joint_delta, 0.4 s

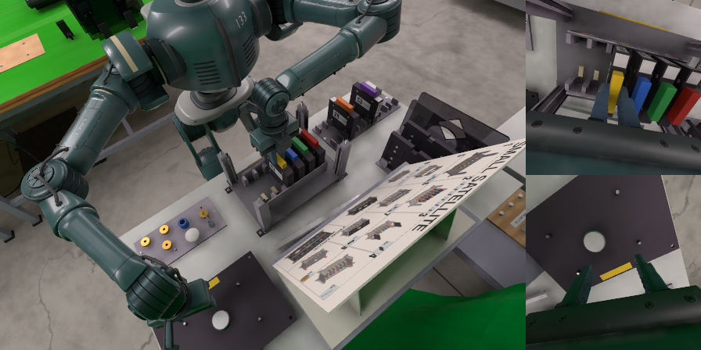R joints 88 53 -91 71 -90 88 -146, 543 -387 113, 0 0 -100, -27 -96 0, 62. L joints 101 12 -97 106 -81 82 -87, 358 -26 151, 0 0 -100, 0 100 0, 14. Torso joints 364. Base. Camera 731 -255 763, -49 23 -84, 57 81 -11

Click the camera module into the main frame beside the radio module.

R501500500501500501500500 L503502504501504504500486
